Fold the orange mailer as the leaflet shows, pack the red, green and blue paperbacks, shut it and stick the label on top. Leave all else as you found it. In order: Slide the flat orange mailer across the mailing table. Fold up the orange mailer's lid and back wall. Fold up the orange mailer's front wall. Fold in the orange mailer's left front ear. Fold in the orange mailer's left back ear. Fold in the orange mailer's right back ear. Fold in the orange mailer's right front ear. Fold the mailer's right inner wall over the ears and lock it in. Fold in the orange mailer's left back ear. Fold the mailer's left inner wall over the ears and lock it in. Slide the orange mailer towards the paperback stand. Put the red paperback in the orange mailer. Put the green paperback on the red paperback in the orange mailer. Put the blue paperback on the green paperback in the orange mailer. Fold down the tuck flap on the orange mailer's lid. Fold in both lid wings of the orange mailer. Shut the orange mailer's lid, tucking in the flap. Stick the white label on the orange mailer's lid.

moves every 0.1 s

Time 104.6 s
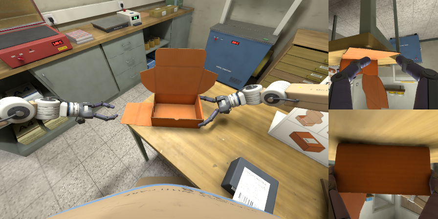C551 R541613338415553507492500400126t500414638i500583640e619543286 L435616341570559540450500587046t500532646i500469647e364549265 E500552

hold
Rt500523509i500461510
Rt500524509i500460510
Rt500525510i500458510
R501497500497500500500t500526510i500457510 L501499499
R501493504491500501500t500527510i500455510 L501501499
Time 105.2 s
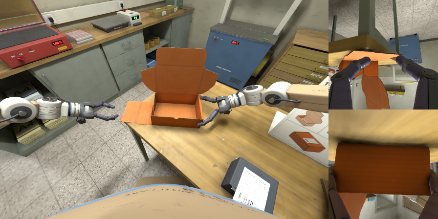C551 R542613339415553507490498401126t500414638i500582640e620543286 L435617341570559540450500587046t500531646i500469647e364550266 E500552

R501490507487500501500t500528510i500454510 L500502500
R500489507485500501500t500529510i500452509 L500502500
R500489507485500501500t500530510i500450509 L501501499
R501489507486499501500 L501501499
R501491505490500501500t500531510i500448509 L506501501
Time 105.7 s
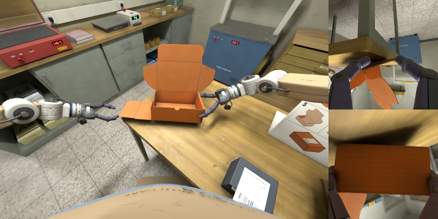C551 R542608342414551493491472404126t500414638i500582640e612542292 L435618341570559540450500587046t500531646i500469647e365551266 E500552

R500495502495500500500t500532511i500447509 L515501505
L521501508
R501499499500500500500 L524501508
R501502496504500500500 L519499506
R500507492512500499500 L510496502499499499500
